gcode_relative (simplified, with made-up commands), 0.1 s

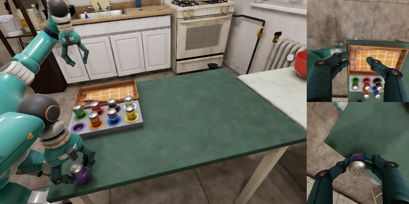R 427 -240 48, -1 0 -100, 71 71 -1, 32, tips 0 -26 146, 12 23 147, -12 23 147. L 382 282 179, 0 0 -100, 100 1 0, 40, tips 0 29 145, 12 -28 147, -12 -28 146. Base. Camera 621 -524 480, 12 78 -61, 98 -20 -6

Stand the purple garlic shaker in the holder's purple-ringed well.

T1 G91 G1 X0.0 Y0.0 Z0.0 A0.0 B0.0 C0.0 S17.2
T1 M100 (thumb) 0.0 4.6 -1.9
T1 M100 (index) 0.0 -4.1 -1.0
T1 M100 (middle) 0.0 -2.7 -0.8
T2 G91 G1 X0.0 Y0.0 Z0.0 A0.0 B0.0 C0.0 S40.1
